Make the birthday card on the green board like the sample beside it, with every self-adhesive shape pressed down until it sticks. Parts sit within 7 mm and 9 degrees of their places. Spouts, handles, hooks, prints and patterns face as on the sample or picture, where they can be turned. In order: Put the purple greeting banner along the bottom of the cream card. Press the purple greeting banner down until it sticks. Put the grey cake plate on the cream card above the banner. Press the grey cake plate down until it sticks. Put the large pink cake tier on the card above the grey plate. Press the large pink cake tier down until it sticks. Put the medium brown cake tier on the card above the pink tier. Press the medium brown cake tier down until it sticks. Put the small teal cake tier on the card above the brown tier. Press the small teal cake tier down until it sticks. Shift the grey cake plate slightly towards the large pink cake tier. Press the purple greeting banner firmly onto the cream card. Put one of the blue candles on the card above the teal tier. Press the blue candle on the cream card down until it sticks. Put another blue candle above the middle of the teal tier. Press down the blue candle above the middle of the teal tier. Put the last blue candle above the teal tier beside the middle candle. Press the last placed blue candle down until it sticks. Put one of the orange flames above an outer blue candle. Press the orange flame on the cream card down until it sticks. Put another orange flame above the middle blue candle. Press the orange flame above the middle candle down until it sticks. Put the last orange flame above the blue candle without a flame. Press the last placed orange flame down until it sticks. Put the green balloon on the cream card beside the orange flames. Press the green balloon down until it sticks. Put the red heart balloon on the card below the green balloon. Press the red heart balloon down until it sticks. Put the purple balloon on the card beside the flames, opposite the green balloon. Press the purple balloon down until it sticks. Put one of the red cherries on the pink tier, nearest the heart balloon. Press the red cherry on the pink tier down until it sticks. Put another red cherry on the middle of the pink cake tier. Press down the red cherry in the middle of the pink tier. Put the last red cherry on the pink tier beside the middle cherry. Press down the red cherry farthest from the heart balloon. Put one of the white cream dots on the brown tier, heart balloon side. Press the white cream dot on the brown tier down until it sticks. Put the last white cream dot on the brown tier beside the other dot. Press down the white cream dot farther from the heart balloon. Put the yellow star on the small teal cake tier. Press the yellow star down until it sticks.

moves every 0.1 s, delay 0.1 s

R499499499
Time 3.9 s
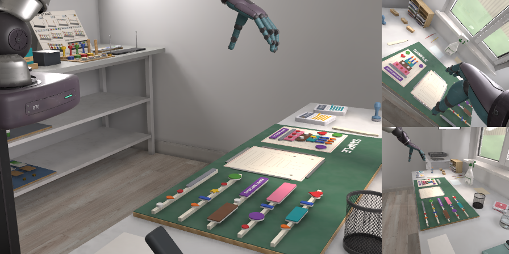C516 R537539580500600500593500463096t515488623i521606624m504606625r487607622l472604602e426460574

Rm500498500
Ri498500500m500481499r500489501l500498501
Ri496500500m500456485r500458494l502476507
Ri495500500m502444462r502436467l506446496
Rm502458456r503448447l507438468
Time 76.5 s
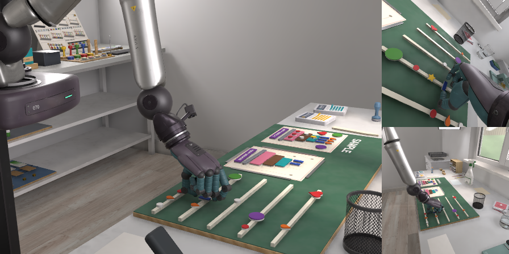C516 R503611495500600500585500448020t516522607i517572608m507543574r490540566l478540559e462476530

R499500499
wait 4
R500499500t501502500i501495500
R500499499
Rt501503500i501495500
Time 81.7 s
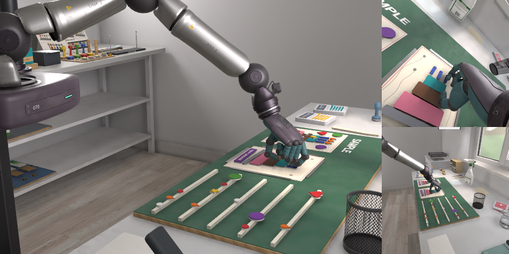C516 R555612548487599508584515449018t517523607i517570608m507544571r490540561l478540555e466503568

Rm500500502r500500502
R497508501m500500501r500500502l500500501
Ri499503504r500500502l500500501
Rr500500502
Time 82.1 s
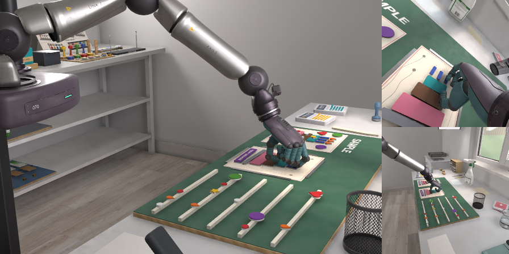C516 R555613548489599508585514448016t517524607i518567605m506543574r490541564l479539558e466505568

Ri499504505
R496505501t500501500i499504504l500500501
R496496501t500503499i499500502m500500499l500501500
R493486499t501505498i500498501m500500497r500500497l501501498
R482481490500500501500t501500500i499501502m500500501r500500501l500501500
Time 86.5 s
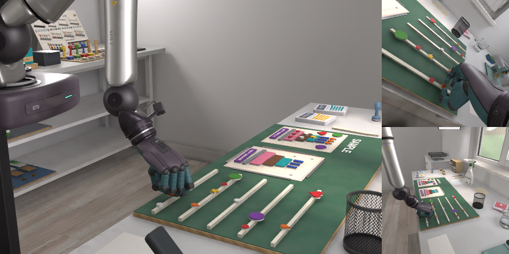C516 R487608497500600500585500448006t517531606i518560608m506543570r490540562l478539557e458471529

R555493536
R561496540501499502500l501501499
R563498542501499502500
R564498542502499502500
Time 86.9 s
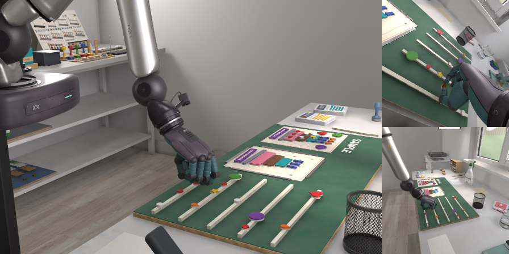C516 R501606506498600501586502448006t518531606i518561608m506543570r491540562l478539556e458471538

R563499543
R563498542502499501500
R563499542501499501500
R563499542501499502500
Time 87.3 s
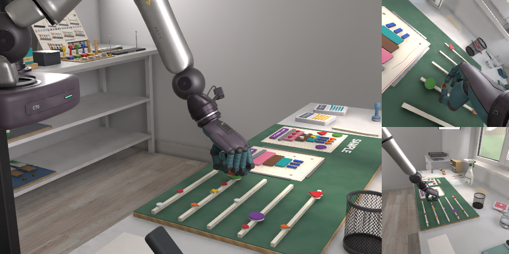C516 R521606519496600503586505449006t518531606i518561608m506543570r491540562l479540556e460478552

R563499542
R563499542501499502500
R563498542e513543518
R563499542501499501500e515545510
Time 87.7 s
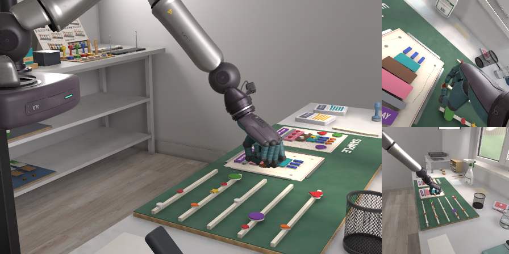C516 R541606532493600504586508450006t518531606i518561608m506543570r491540562l479540556e462489564

R562499541501499501500e517548503
R557502537502499501500e518552498
R550506533502499502500e517554492
R536512524e514548490
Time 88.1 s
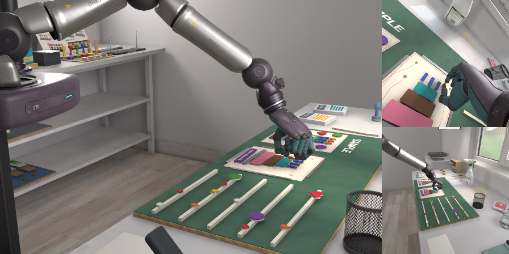C516 R561607545491599505586510451006t518531606i518561608m506543570r491540562l479540556e467503566

R523516517
R511514509
R505510504
R501505501
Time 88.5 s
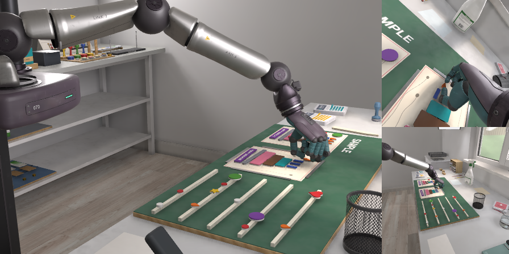C516 R571611551489599506587512451006t518531606i518561608m506543570r491540562l479540556e471517563

hold
hold
hold
hold
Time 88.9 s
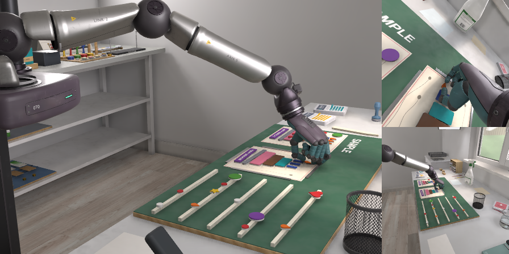C516 R571613551489599506587512451006t518531606i518561608m506543570r491540562l479540556e471518563

R499497500t500500499i500499500
R499495500501500501500t500499500i500501500
R497492501t500496500i500503500
R488491506501500502500t499494501i499506500
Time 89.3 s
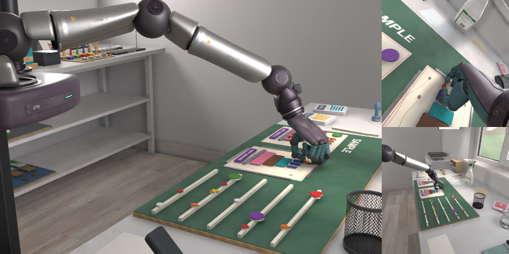C516 R571612552489599506587513452006t518531606i518561608m506543570r491540562l479540556e472518563

R479493511501500502500t500494501i499508499m500500502r500500502l500500502
R479499512m500500503
R486504508t500498500i500503500m500500503
R493510502m500500502r500500502l500500502
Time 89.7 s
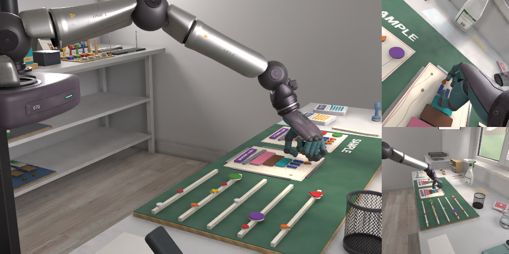C516 R566611555487599507586515452017t517524607i517569607m506543572r491540564l479540557e469513566

R498513500
Rm500500501r500500502l500499501
R497510500l500499501
Ri499503502
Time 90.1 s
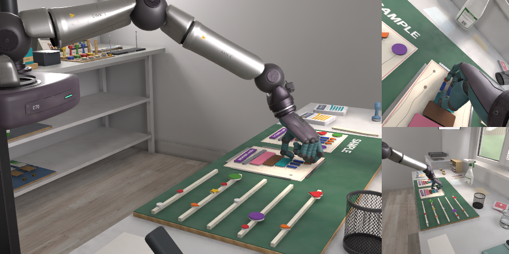C516 R566612555488599507586514452016t517524607i518567606m506543574r491540566l479540559e470514566

Ri499504503
hold
Ri499505505
R496506501t500501500i499504504
R496496500t500503499i500501502m500500499r499500499l500500499
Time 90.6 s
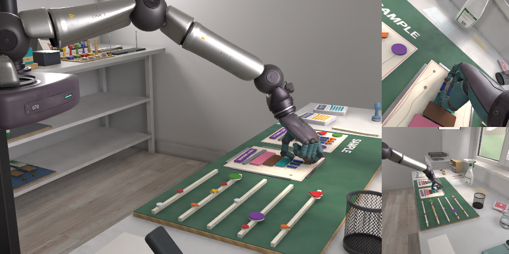C516 R566613555489599507586513452016t517524607i518567605m506543574r491540566l479539560e469515567

R496486497t500506498i500498501m500500497r499500497l501500497
R492481484t500501500i500501502m500501500r499500500l501500500
R489478467500500500500r500500501l500500501
R485482449499500498500t500497501m500500502
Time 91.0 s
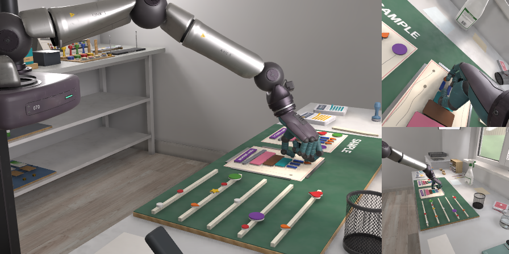C516 R566610554487599507586515452012t517528605i517567607m506543572r490540564l479539558e469512566

R482489438499501497500
R480494432498501497500t500499500
R479497430
R479498430498501498500
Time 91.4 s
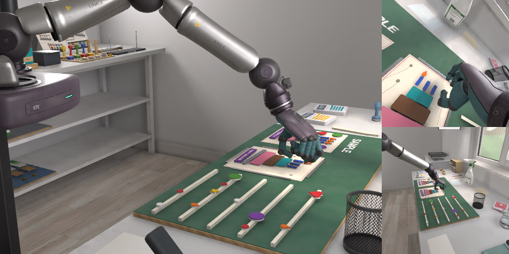C516 R561606537490599506586512451016t517525606i517569608m506543574r490540566l478539560e469501560

R480499430499501498500
R479500430499501497500
R480499429499501497500
R479499429498501497500
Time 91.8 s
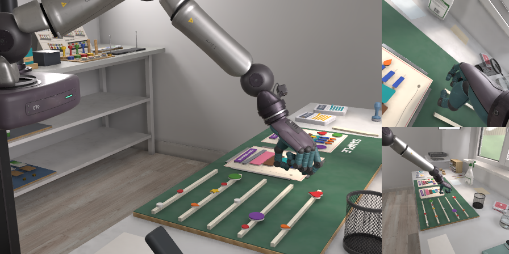C516 R554606512492600505586509450016t517525606i517569608m506543574r490540566l478539560e471493544

R479499430
R479499430498501498500
R479499430499501497500
R479499430499501497500
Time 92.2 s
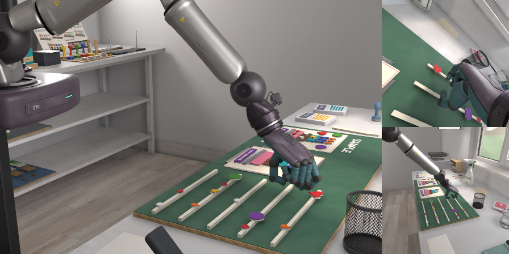C516 R548606491495600503586506449016t517525606i517569608m506543574r490540566l478539560e470489526

R480500431498500497500
R481502436498501497500
R483506444
R487511459499501498500
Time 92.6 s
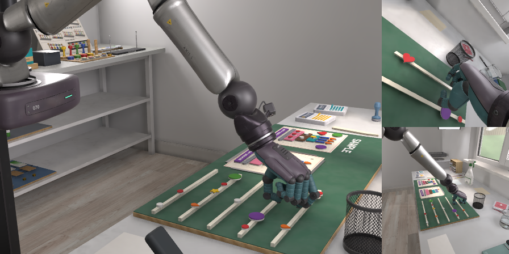C516 R543606472498600501586503449016t517525606i517569608m506543574r490540566l478539560e467488512

R491514473499500498500
R495513486
R498509494
R499506498
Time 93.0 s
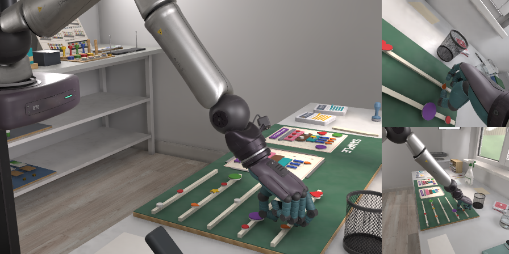C516 R540610461500600500586500448016t517525606i517569608m506543574r490540566l478539560e466491501

hold
hold
hold
hold
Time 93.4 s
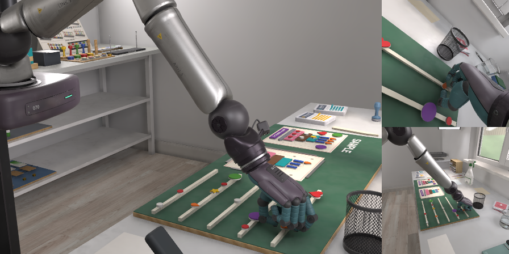C516 R540612460500600500586500448016t517525606i517569608m506543574r490540566l478539560e466492501

R500499500t500505500i500495500
R501498499
Ri500495500
Ri500495500
R499499500t500501500i500495500
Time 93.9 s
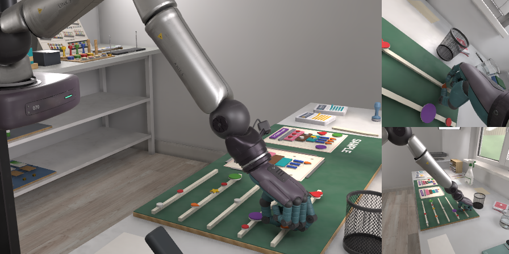C516 R541611460500600500586500448009t517530606i518564608m506543574r490540566l478539560e466492501

Rt500497500i501495500
Rt500496500i501495500
Rt500500499i500499500
Rt500503499i500499499m500500499r500500499l501500499
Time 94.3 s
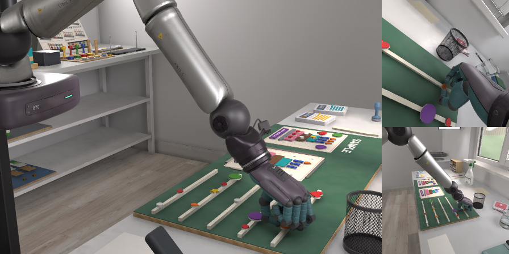C516 R541611460500600500586500448009t517527606i518559608m506543574r490540566l478539560e466492501

R498499501m500500497r500500497l501500498
R499493502i500498499l501500497
R501487506m500500497
R506483519r500501498l500501499
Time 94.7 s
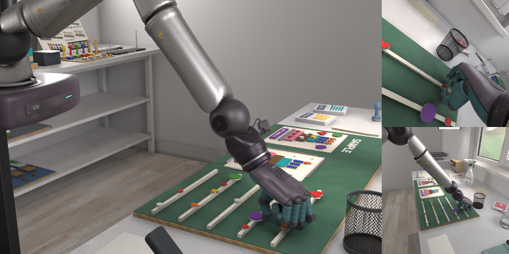C516 R541610461500600500586500448006t517530606i518560608m506543571r490540563l479539557e466491501

R511485535501500501500
R516490552501500502500
R520494562501499502500
R521496568501499502500
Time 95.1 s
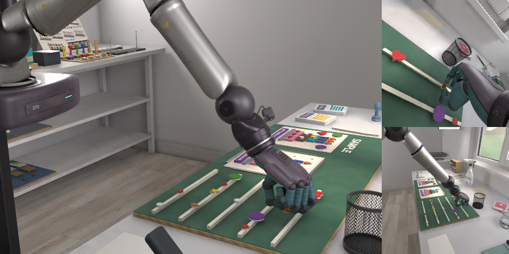C516 R544607471499600501586501448006t517530606i518560608m506543570r490541562l479540557e467489509

R522498570501499502500
R522498571501499503500
R523499572
R522499572501499502500
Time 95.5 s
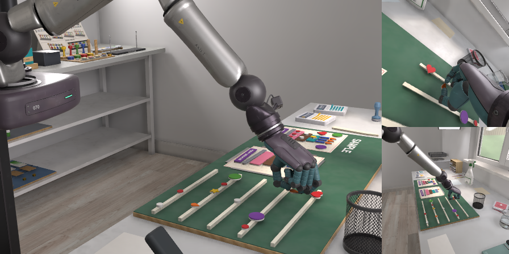C516 R551606493496600502586504449006t517530606i518560608m506543570r490541562l479540557e471491529

R523499572502499502500
R522499571502499502500
R522499571502499502500e498526548
R522499571501499502500
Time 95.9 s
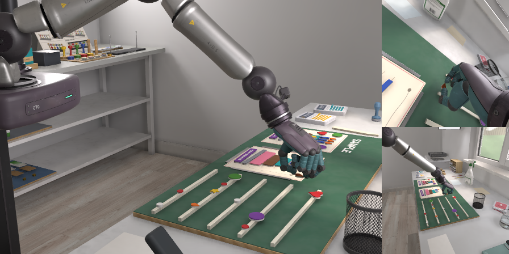C516 R558606515494600504586507450006t517530606i518560608m506543570r490541562l479540557e471496547

R522500571501499502500
R520503566501499502500
R517507557502499502500
R512512541
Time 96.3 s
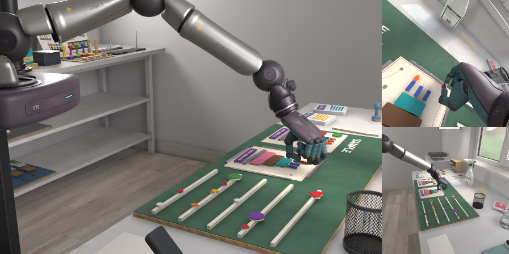C516 R566607539491599505587510451006t517530606i518560608m506543570r490541562l479540557e470507562

R507516527502499502500
R503515513501500501500
R501511506
hold
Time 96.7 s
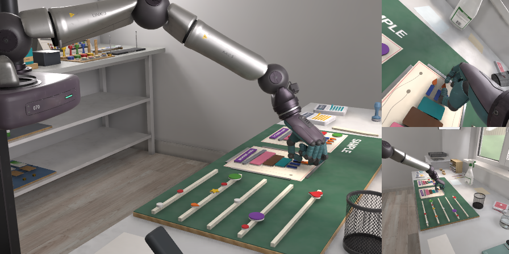C516 R568611546489599506587512452006t517530606i518560608m506543570r490541562l479540557e471513563

R499502500
hold
hold
hold
hold
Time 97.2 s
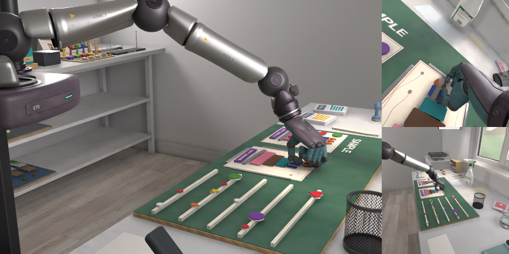C516 R568613546489599506587512452006t517530606i518560608m506543570r490541562l479540557e471515563

R499497499i500499500
R499494499500500501500t500499500i500501500
R497492500t500496501i500503500
R487492506501500502500t499494501i499506499
R478494512i499509500m500500502r500500502l500500501
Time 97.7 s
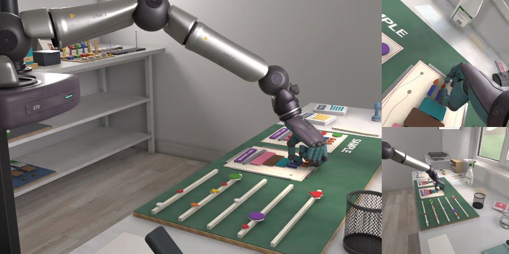C516 R568612546489599506587513452008t517529606i518561608m506543570r490541562l479540557e471514563

R478498512t500497500i499507500m500500503l500500502
R485504508501500501500m500500503r500500502l500499502
R494510502m500500502r500500502l501499502
R498513500
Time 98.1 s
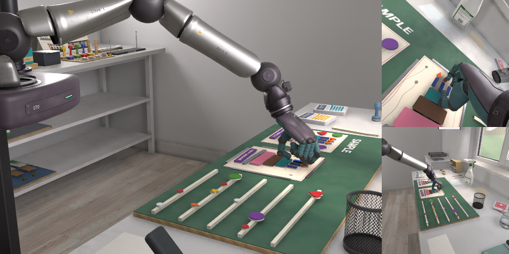C516 R563611550487599507586515452017t517524607i517569608m506543573r490541564l478540558e469510566

R498511500m500500501r500499501
Rr500499501
hold
Ri499503504
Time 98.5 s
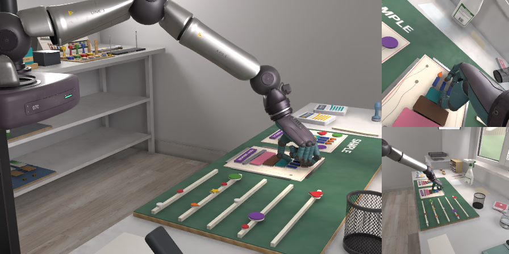C516 R563612549488599508586514452016t517524607i518567605m506543574r490540566l479539559e469511566

Ri499504504
Ri499505505
R496506501t500501500i499503504
R496497501t500504499i499500502m500500499r500500499l500500499
R494487498t500505498i500498501m500500497r500500497l500500497
R484481488500500501500t500501500i499501503m500500501r500500501l500500501
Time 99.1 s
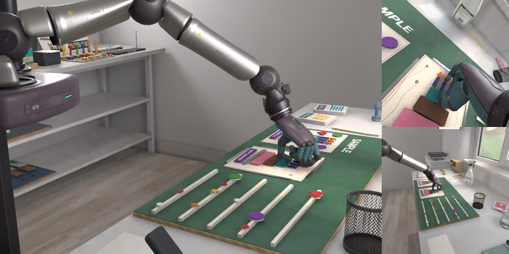C516 R563612549489599508586514451015t517525607i517567606m506543574r490540566l479539559e469510566

R472478474499500499500t500498501r500500501l500500501
R459482461499500498500i500502501
R451489452498501498500
R446495448498501498500
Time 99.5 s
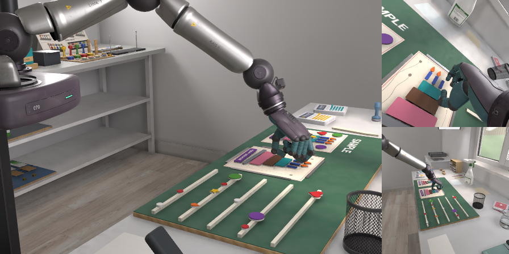C516 R556607544489599507586513451015t517526607i517568609m506543575r490540566l479539559e466500566

R444498446498501497500
R443499446
R443499446498501497500
R444499446
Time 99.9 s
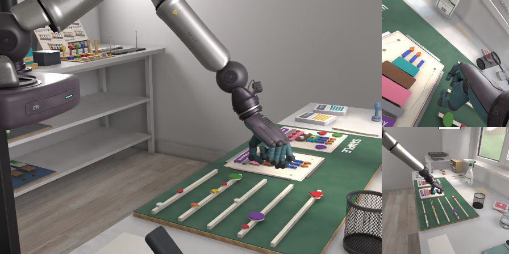C516 R540606527492600505586510450016t517525607i517568608m506543575r490540566l479539559e463487558

R444499447498501498500
R444499446499501498500
R444499446499501497500
R444499446499501497500
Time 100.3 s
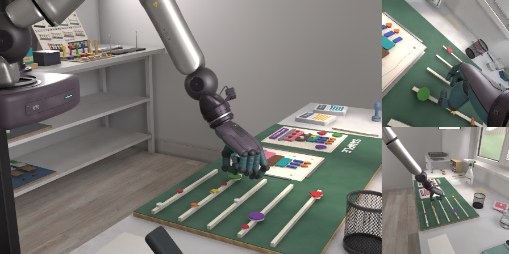C516 R523606511494600503586507449016t517525607i517569608m506543575r490540566l479539559e462477543

R445500447498501497500
R449503452498501497500
R455506458
R466511469499500498500
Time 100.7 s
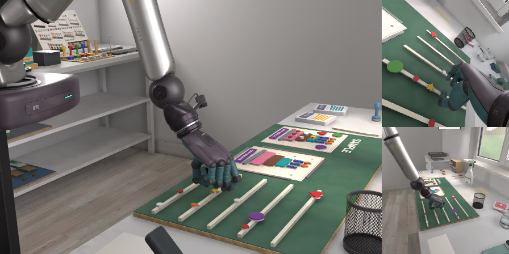C516 R506606494498600502586503448016t517525607i517569608m506543575r490540566l479539559e458471524

R478514480499500498500
R488514489
R494510495
R497505498
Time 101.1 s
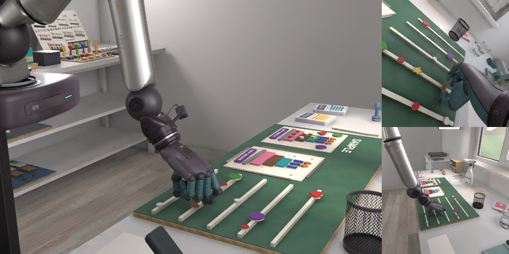C516 R498610486500600500586500448016t517525607i517569608m506543575r490540566l479539559e458473514

hold
R499501500
hold
hold
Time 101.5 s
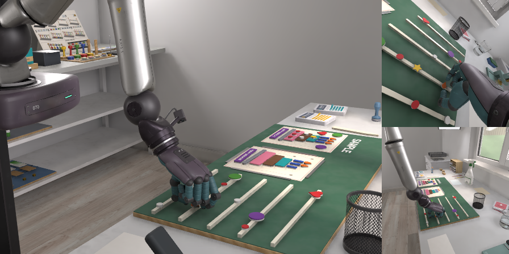C516 R497612486500600500585500448016t517525607i517569608m506543575r490540566l479539559e459474513

hold
R500499499t500505500i500495500
R501499499
Ri501495500
R501499500i501494500
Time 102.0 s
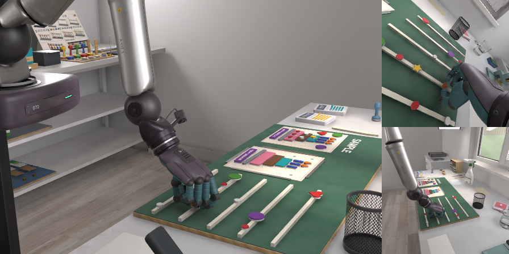C516 R498612485500600500585500448010t517529607i517565608m506543575r490540566l479539559e459475513

Rt501501500
Rt500497500i500495500
Rt501499499i500499499
Rt500501499i500498499m500500498r500500499l500500499
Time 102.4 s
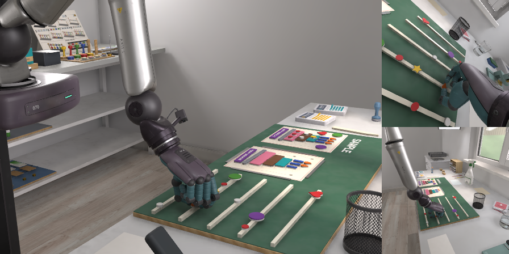C516 R498611485500600500585500448008t517528606i518560608m506543575r490540566l479539559e459475513

Rm500500497r500501498l500500498
R499498500i500498499m500500497r500500497
R500493501m500500497r500501498l500501498
R503487503t500501499r500500498
R514484512t500502499
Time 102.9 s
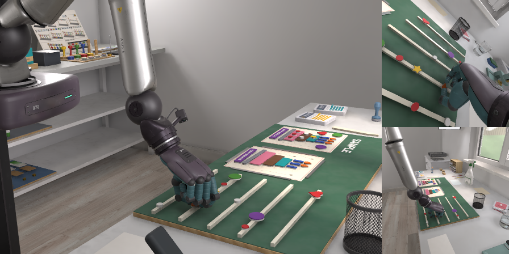C516 R498611486500600500585500448007t517530606i518559608m506543571r490540563l478539557e459474514

R527485523501500501500l501500499
R540490534501499502500
R548494541
R553497544501499502500
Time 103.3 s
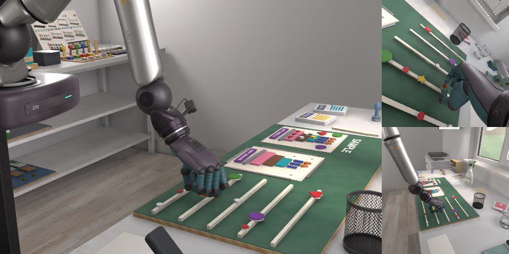C516 R505607491499600501585501448006t517530606i518560608m506543570r490540562l479540556e458472521

R555498546502499502500
R556498547502499502500
R555499547502499502500
R555499547501499502500
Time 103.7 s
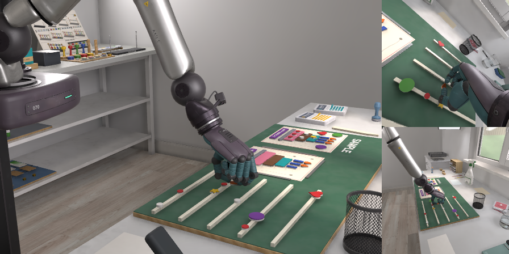C516 R522606505496600502586504449006t517531606i518560608m506543570r490540562l479540556e462476537

R555499547501499502500
R555499547501499502500
R555498547501499502500
R555499547501499502500
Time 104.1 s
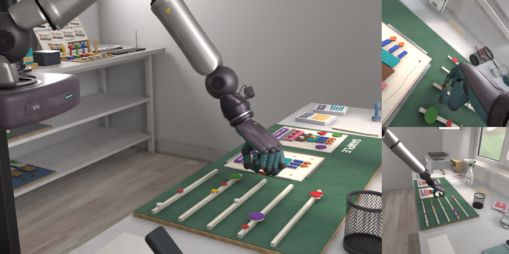C516 R541606521493600504586508450006t517531606i518560608m506543570r490540562l479540556e465489556

R554499546501499502500
R549503542
R543506537502499501500
R531512527502499501500
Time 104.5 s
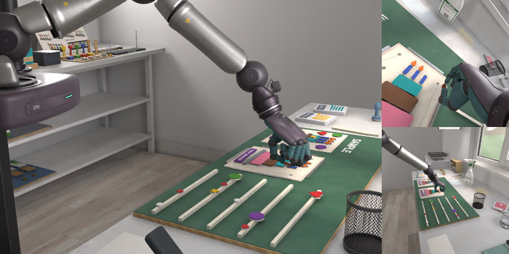C516 R556606534491599505586510451006t517531606i518560608m506543570r490540562l479540556e467499562

R520516517
R510515508501500501500
R504511504
R500506501
